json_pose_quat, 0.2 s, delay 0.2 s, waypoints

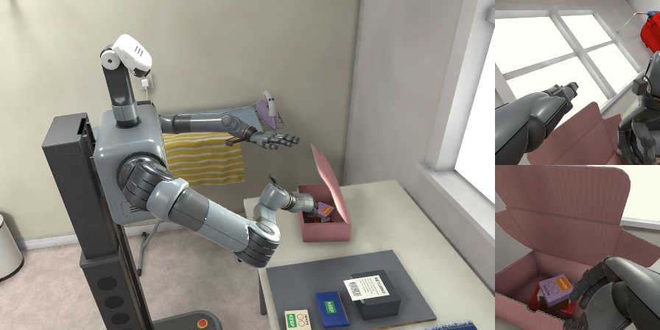R 587 48 132, 18 50 -85, 97 -23 7, 24, tips 17 27 123, 25 67 125, 6 67 124, -14 67 121. L 535 181 281, 40 -52 -75, -54 53 -66, 28, tips 58 -103 74, 33 -142 96, 6 -153 101, -22 -144 97. Base. Camera 159 -996 1034, 18 83 -53, 97 -24 -5
{"right": {"position": [0.587, 0.048, 0.132], "rotation": [0.142, -0.749, -0.603, -0.234], "gripper": 0.024, "thumb": [0.017, 0.027, 0.123], "index": [0.025, 0.067, 0.125], "middle": [0.006, 0.067, 0.124], "ring": [-0.014, 0.067, 0.121]}, "left": {"position": [0.535, 0.181, 0.281], "rotation": [0.096, -0.347, 0.868, -0.341], "gripper": 0.028, "thumb": [0.058, -0.103, 0.074], "index": [0.033, -0.142, 0.096], "middle": [0.006, -0.153, 0.101], "ring": [-0.022, -0.144, 0.097]}, "base": [0.000, 0.000, 0.000]}

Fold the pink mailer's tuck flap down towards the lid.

{"right": {"position": [0.600, 0.085, 0.100], "rotation": [0.166, -0.757, -0.588, -0.230], "gripper": 0.023, "thumb": [0.016, 0.026, 0.123], "ring": [-0.015, 0.068, 0.121]}, "left": {"position": [0.527, 0.142, 0.275], "rotation": [0.258, -0.252, 0.869, -0.340], "thumb": [0.058, -0.102, 0.074], "index": [0.033, -0.143, 0.097]}}
